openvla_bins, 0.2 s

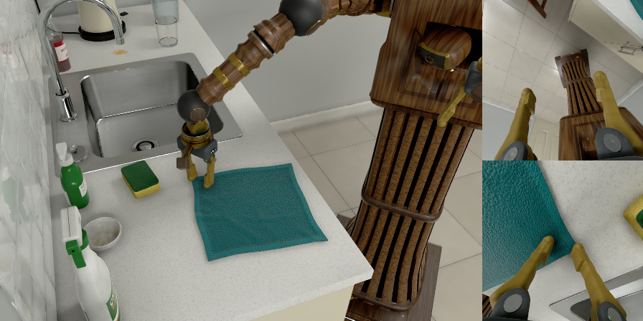R -100 41 1096, 1 75 66, -84 -35 41, 32. L 449 -66 856, 1 76 65, -91 -27 32, 100. Camera 1677, 0 -76 -65

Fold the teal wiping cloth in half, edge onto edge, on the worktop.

128 129 128 127 128 128 56 128 128 128 128 128 128 255
